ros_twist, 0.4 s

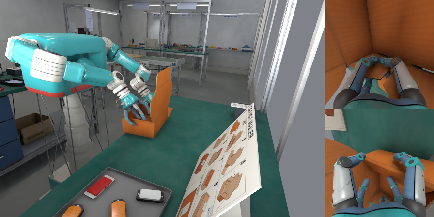R 534 -99 88, 62 9 -78, -63 65 -42, 70, tips 0 -48 123, 47 0 123, 0 35 123, -46 0 123. L 531 135 30, 67 5 -74, -50 -71 -50, 1, tips 0 6 122, 7 0 123, 0 -8 123, -7 0 122. Base. Camera 933 -836 475, -34 86 -37, 92 39 5

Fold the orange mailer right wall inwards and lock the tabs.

right_twist: {linear: {x: 0.024, y: -0.017, z: -0.053}, angular: {x: 0.01, y: -0.12, z: -0.01}}
right_gripper: {position: 0.057}
right_thumb: {thumb_x: 0.000, thumb_y: 0.015, thumb_z: 0.000}
right_index: {index_x: -0.014, index_y: 0.000, index_z: 0.000}
right_middle: {middle_x: 0.000, middle_y: -0.014, middle_z: -0.001}
right_ring: {ring_x: 0.014, ring_y: 0.000, ring_z: 0.000}
left_twist: {linear: {x: 0.000, y: 0.000, z: 0.000}, angular: {x: 0.00, y: 0.00, z: 0.00}}
left_gripper: {position: 0.000}
left_thumb: {thumb_x: 0.000, thumb_y: 0.000, thumb_z: 0.000}
left_index: {index_x: 0.000, index_y: 0.000, index_z: 0.000}
left_middle: {middle_x: 0.000, middle_y: 0.000, middle_z: 0.000}
left_ring: {ring_x: 0.000, ring_y: 0.000, ring_z: 0.000}
cmd_vel: {linear: {x: 0.000, y: 0.000}, angular: {z: 0.000}}
